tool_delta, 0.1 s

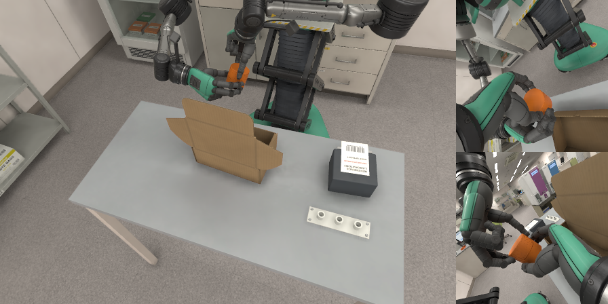R -31 553 674, 88 34 33, 37 -6 -93, 49, tips 15 13 125, 23 78 125, 6 78 125, -10 43 56, -22 42 51. L -15 521 686, -31 93 -18, -4 -20 -98, 49, tips 16 -13 124, 24 -77 125, 6 -76 125, -10 -43 56, -22 -42 51. Base. Camera 747, -8 80 59, 100 9 0

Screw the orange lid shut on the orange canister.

R500500499508500500485t504543487i499478495m499480494r500500500l500500500 L502500500500500532486t503456486i497524494m500520493r500501501l500500500 B500500500
